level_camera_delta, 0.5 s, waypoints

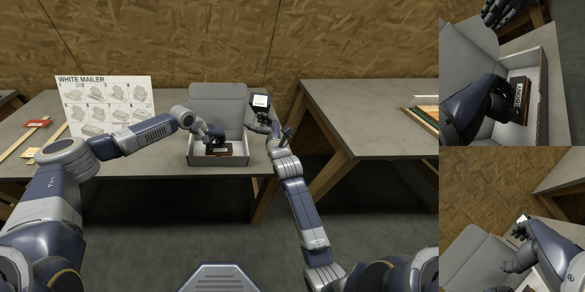R 133 404 501, -70 9 71, 71 0 70, 66, tips 15 6 125, 21 87 126, 4 88 126, -13 88 122, -27 90 109. L -16 538 480, 1 100 0, -82 1 -57, 29, tips 15 -26 124, 21 -69 125, 4 -70 125, -13 -70 122, -28 -72 110. Base. Head 0 48. Camera 591, 0 74 67, 100 0 0

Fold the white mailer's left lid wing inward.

R502501497498497498491t500507500i500494500m500493500r500493500l500493500 L498506499499500501520t500518502i500492500m500492500r500492500l500493500 B500500500
